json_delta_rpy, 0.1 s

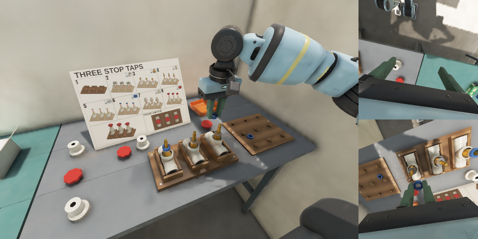R 527 -281 969, 1 0 -100, 7 100 0, 23. L 349 260 995, 0 0 -100, 0 100 0, 110. Base. Camera 217 -32 1246, 73 -29 -62, -37 -93 0

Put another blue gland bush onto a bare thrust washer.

{"right": {"position": {"x": -2.8, "y": 21.9, "z": 3.4}, "rotation": {"roll": 0.0, "pitch": 0.3, "yaw": 1.4}, "grip": 0.00}}
